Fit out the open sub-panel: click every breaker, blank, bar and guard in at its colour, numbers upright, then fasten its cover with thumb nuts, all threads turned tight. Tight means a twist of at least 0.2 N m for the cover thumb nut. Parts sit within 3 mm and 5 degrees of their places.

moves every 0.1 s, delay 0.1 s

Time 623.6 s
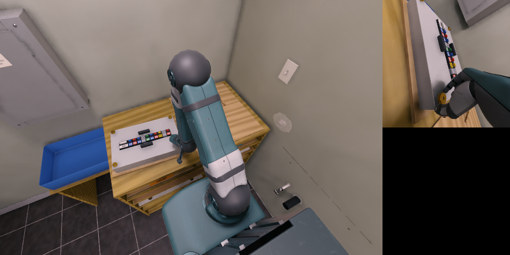C554 R483693362520595525422500562020t515522625i515571626m506544574e499554332 E476554

Rt500505500i500495500
hold
Rt500505500i500494500
Rt500505500i500494500
Rt500505500i500494500
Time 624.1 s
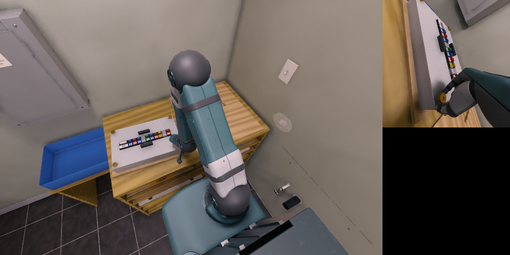C554 R483693362520595525422500562014t516527625i515567626m506544574e499554332 E476554

Rt499500500i500496500
Rt500508498i501491498m500500499
Rt501516495i502484494m500500497
Rt502519494i503482493
Rt502512497i502489496m500500497
R501500500499502501500t502513496i502487496m500500497
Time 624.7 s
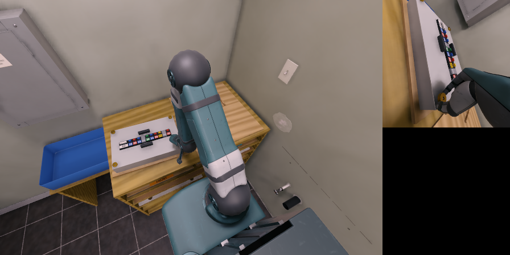C554 R483693362520595525422500562010t515529624i515563625m506544572e499554332 E476554

R501500501497504502500t502511497i501489497m500500497
R501500501496506503500t502509498i501491498m500500497
R501500501496507504500t503511497i502489497m500500497
R501500501496507504500t503514496i502487496m500500497
